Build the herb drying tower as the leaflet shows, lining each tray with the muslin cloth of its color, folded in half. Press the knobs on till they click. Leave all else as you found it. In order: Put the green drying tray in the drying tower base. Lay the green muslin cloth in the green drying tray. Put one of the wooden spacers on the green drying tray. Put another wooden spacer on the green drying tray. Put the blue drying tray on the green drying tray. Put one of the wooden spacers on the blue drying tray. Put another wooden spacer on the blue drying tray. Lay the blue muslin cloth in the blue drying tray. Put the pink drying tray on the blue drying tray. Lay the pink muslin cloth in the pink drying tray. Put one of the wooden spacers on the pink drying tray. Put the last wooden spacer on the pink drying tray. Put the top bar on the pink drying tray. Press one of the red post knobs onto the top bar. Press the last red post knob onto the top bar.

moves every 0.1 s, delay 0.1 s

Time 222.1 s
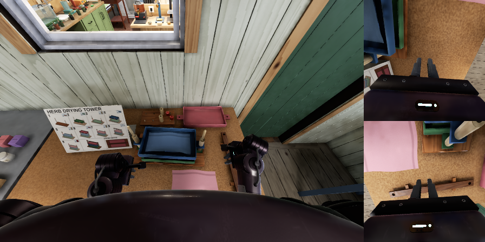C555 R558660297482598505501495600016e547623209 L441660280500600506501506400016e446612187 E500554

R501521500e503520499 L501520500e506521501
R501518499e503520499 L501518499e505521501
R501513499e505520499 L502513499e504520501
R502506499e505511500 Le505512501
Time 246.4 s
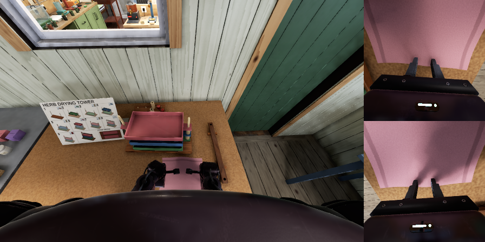C555 R531699282500600500500500600034e564621204 L473699282500600500500500400034e430621207 E500554

L501502500501500500497
R501503500500500500497
L500502500500500500497
R502503499500500500497
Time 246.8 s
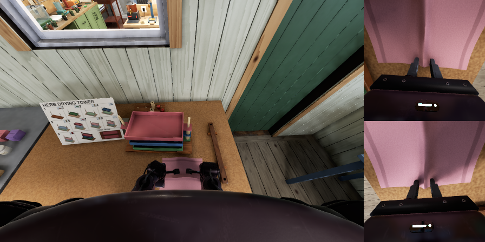C555 R531699282500600500500500600029e564621204 L473699282500600501499501400029e430621207 E500554

L501502500500500500497
R501503500500500500497
L501502500500500500497
R502503499500500501497
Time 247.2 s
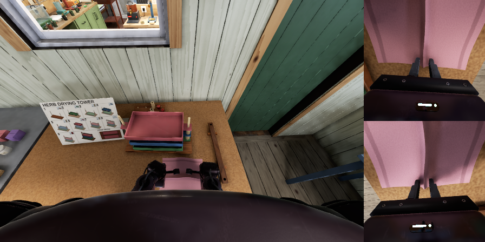C555 R531699282500600500500500600024e565621204 L473699282500600500499500400024e430621206 E500554

L500502500501500500497
R501503500500500500497
L500502500500500501497
R502503499500500500497
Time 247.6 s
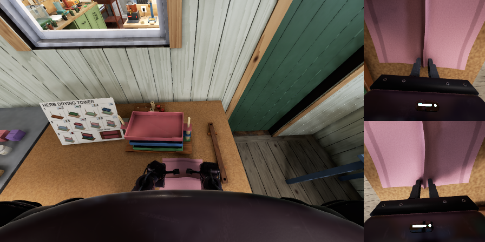C555 R531699282500600500500500600019e564621203 L473699282501600501499501400018e430621206 E500554

L500502501500500500497
R502503500500500500497
L501502500500499500497
R502503500500500500497
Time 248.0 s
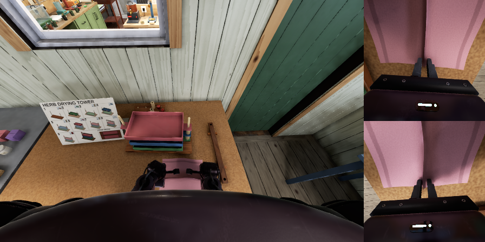C555 R531699282500600500500500600014e564621203 L473699282500600500499500400013e430621206 E500554

L500502500500500500497
R501503499500500500497
L500502499500500501497
R501503499500500500497
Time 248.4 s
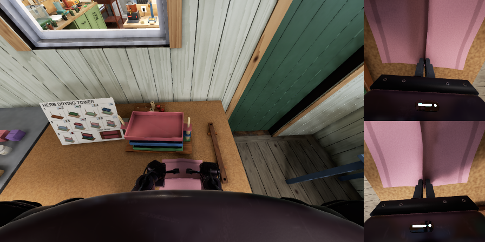C555 R531699282500600500500500600007e564621203 L473699282501600500499500400004e431621206 E500554

L500502499500500500500
hold
hold
L501502499500500500509
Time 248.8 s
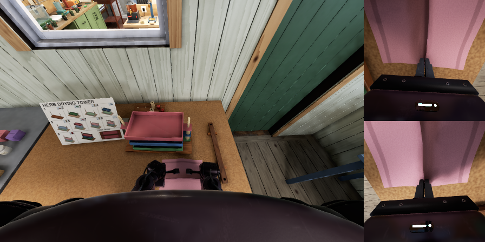C555 R531699282500600500500500600002e564621204 L473699282501600501499501400002e430621206 E500554

hold
hold
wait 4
R502500500 L500500499
R502494500e501492502 L500493499e498490499
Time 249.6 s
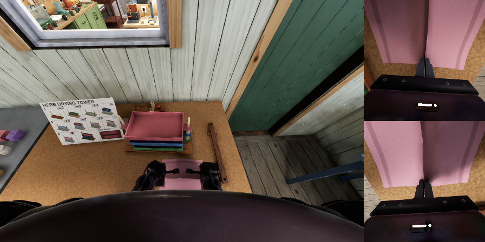C555 R531699282500600500500500600002e564621204 L473699282501600501499501400002e430621206 E500554

R501485500e501483502 L501484499e498481500
R501478499e502479502 L501478499e501477498
R501476499e504480503 L501476499e502478497
R501478499e504480503 L501478499e502479497
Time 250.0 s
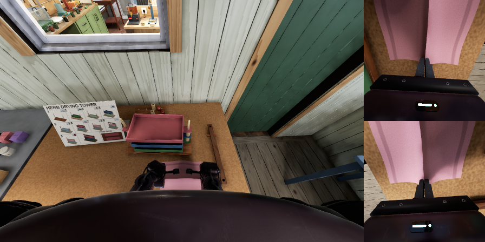C555 R531698282500600500500500600002e565622203 L473699282501600500499500400002e430622206 E500554

R501484500e500481502 L501484499500500501500e502480498
R502492500e499487502 L502491499e502486499
R501499499 L501498500e501495499
R501501499
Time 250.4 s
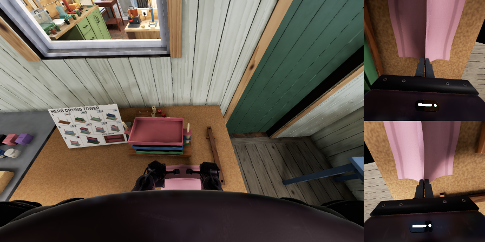C555 R531700282500600500500500600002e564621203 L473700282500600500500500400002e430621207 E500554

hold
hold
hold
R501497500 L501497499
R501494500 L501493499
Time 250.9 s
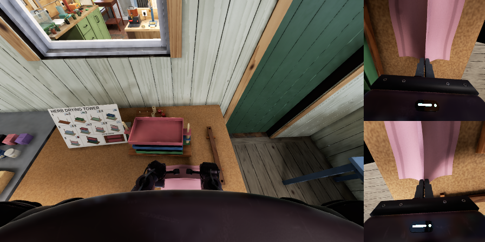C555 R531699282500600500500500600002e564621203 L473700282500600500500500400002e430621207 E500554

R501489500 L501488499
R501485499 L501484500
R502480500 L501480499
R502477500 L502476499
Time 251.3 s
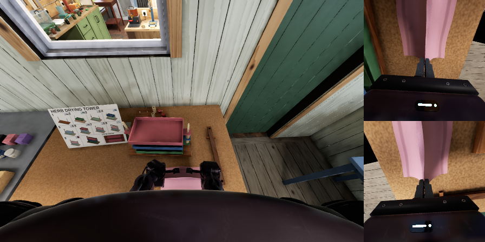C555 R531695282500600500500500600002e568621204 L473694282500600500500500400002e429620206 E500554

R502476500 L502475499
R501477499 L501475500
R502477500 L502475501
R503477502 L503476502
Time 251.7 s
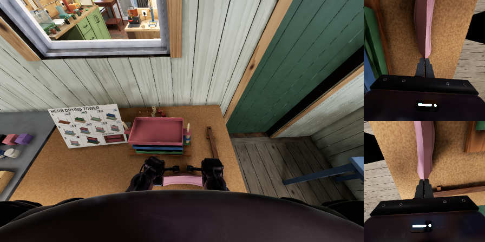C555 R531684282500600500500500600002e577620208 L473683282500600501500501400002e427620205 E500554

R504478505501499500500 L505477504501499500500
R506478507503499500500 L506478506503499500500
R507479508504500500500 L507479509504500500500
R508480510504500500500 L509479511505500500500e497502509
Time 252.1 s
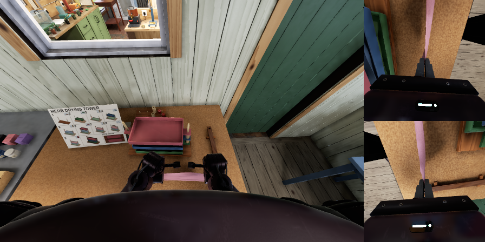C555 R532673284500600502499498600002e585620212 L474673284500600503501503400002e425620207 E500554

R509481513505500500500 L510480512505500500500
R510481514506500500500 L510480514506500500500
R511482514506500500500 L511480514506500500500
R510482514505500500500 L511480514506500500500
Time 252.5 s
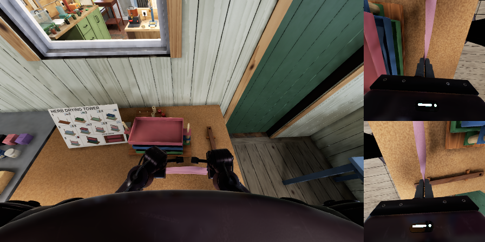C555 R536664289500599510500490599002e590619216 L478664290500599511500511401002e423622214 E500554

R510481513505500500500 L511480514505500500500
R511481514506500500500 L510480514505500500500
R511481514506500500500 L511480514506500500500
R511481514505500500500 L510481514506500500500
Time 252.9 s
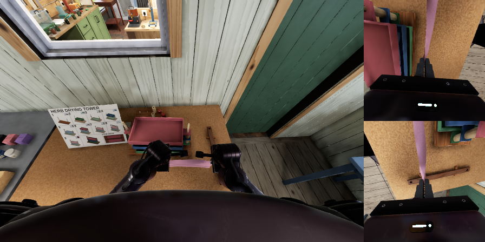C555 R540656296500598518500482598002e592618217 L482655296500598519500519402002e423624223 E500554

R510481513505500500500 L510481514505501500500
R510481513505500500500 L510481514504501500500
R510481514504501500500 L510481514504501500500
R510481514504502500500 L510481515503501500500
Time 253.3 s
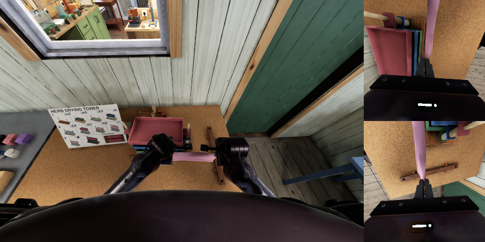C555 R544647302500597526500474597002e593618220 L486646303500596526500526404002e424625232 E500554

R510481514504502500500 L509481516503501500500
R510482514503501500500 L509482516503501500500
R510481513503501500500 L509482516504502500500
R510481513503502500500 L509482515504502500500
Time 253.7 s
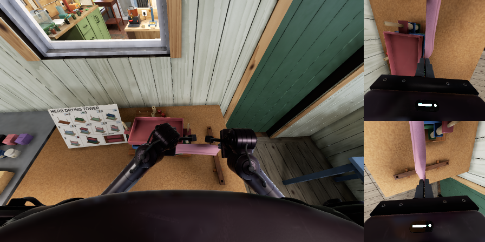C555 R547638309501595531502469595002e593619225 L489638310501595531498531405002e430626240 E500554

R509484512503502500500 L508484513503501500500
R507487509503501500500 L507487511502501500500e513501508
R506491506 L505490507
R504494504501500500500 L504493504501500500500
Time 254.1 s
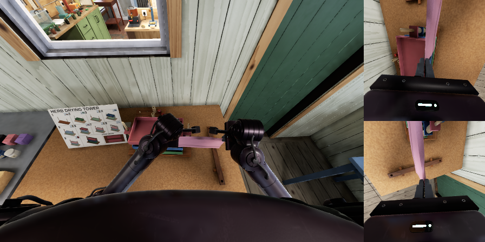C555 R550631314502594535504465594002e592620230 L492631317502594535496535406002e435626246 E500554

R503497501
hold
hold
hold
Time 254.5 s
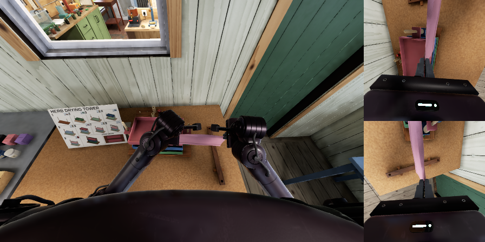C555 R551629315502593536504464593002e592620231 L493629318502593536496536407002e437626248 E500554

hold
hold
hold
hold
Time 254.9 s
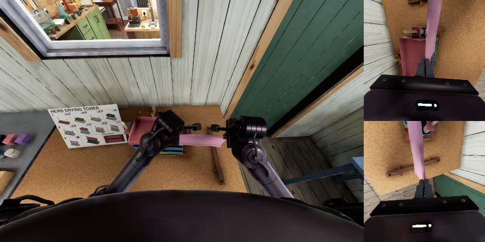C555 R551629315502593536504464593002e592620231 L493629318502593536496536407002e437626248 E500554

hold
hold
hold
hold
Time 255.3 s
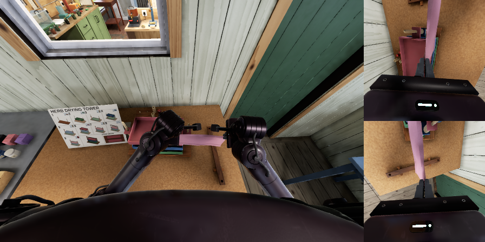C555 R551629315502593536504464593002e592620231 L493629318502593536496536407002e437626248 E500554

hold
hold
B501505500
B504515502
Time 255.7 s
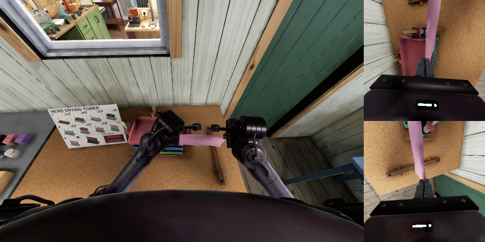C555 R551629315502593536504464593002e592620231 L493629318502593536496536407002e437626248 E500554

B507528503
B509540504
B511548505
B513553506
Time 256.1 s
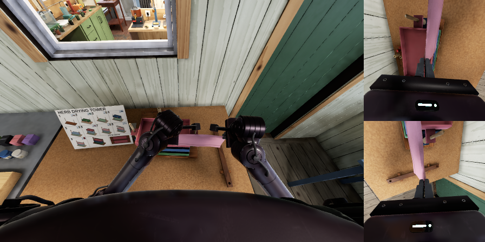C555 R550629316501593536504464593002e593620231 L491629318502593536496536407002e438626247 E500554

B513555506
B512553505
B511547505
B509538504
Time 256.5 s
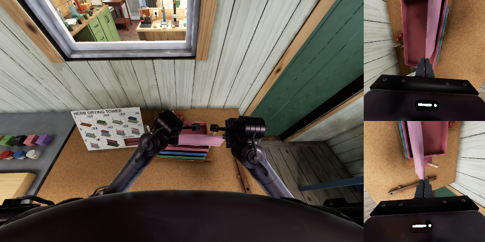C556 R550629315501594535504465593002e593620230 L492629318502593535496536407002e437626246 E500554

B506528503
B503515502
B505507501
B514508500
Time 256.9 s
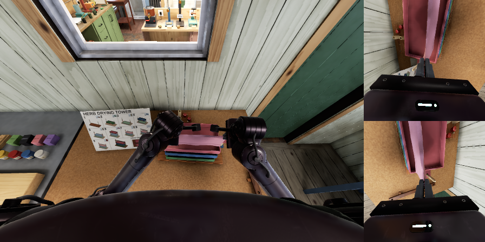C555 R551629315502593536504464593002e593620231 L493629317502593536496536407002e437626246 E500554

B525515499
B532521500
B531521500
R493499503 B522516500
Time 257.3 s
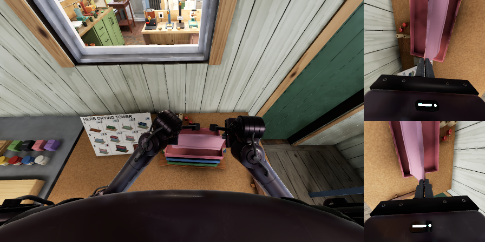C555 R549630316501593536504464593002e590620231 L490629318501593536496536407002e434626245 E500554

B509507500
hold
hold
L505498497501500501500
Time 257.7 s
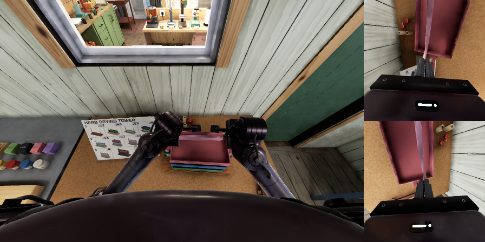C556 R551629314502593536504464593002e592619230 L492629316502593536496536407002e435626245 E500554

hold
hold
hold
hold
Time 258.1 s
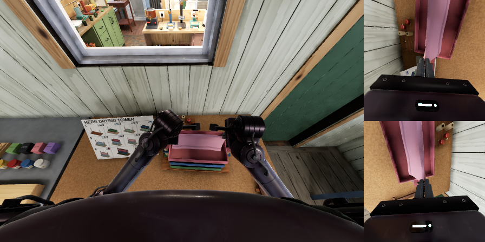C556 R549629316501594535504465593002e590620232 L491629318502593536496536407002e434626246 E500554

L501498494
hold
L501499499
hold
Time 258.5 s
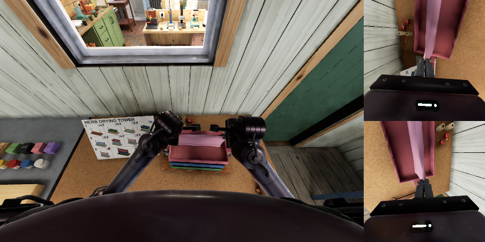C555 R550629315501593536504464593002e590620232 L492629318502593536496536407002e434626247 E500554

L498500501
hold
hold
hold
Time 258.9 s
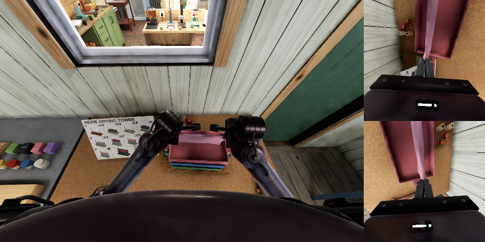C556 R550629315501593535504465593002e590620231 L492629318502593536496536407002e434626246 E500554

hold
hold
hold
hold
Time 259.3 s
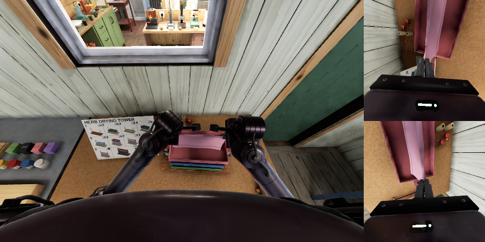C555 R550629315501593536504464593002e590620232 L492629318502593536496536407002e434626247 E500554

hold
hold
hold
hold
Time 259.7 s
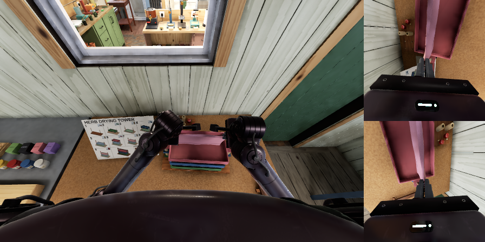C555 R550629315501593536504464593002e590620231 L492629318502593536496536407002e434626247 E500554

hold
hold
hold
hold
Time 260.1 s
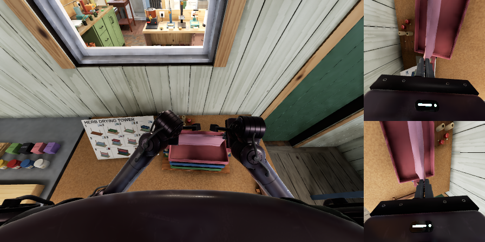C555 R550629315501593536504464593002e590620231 L492629318502593536496536407002e434626247 E500554

hold
hold
hold
hold
